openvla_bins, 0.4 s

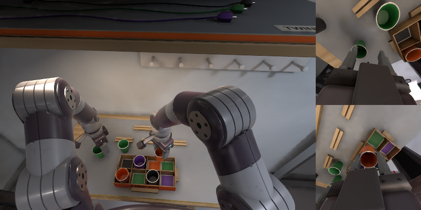R 14 207 677, 1 71 70, 67 52 -54, 46. L -267 203 737, 1 72 70, 66 52 -54, 62. Base. Camera 765, 0 -72 -70

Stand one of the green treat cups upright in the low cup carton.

108 142 131 128 128 128 121 107 123 132 128 128 128 167 128 128 128
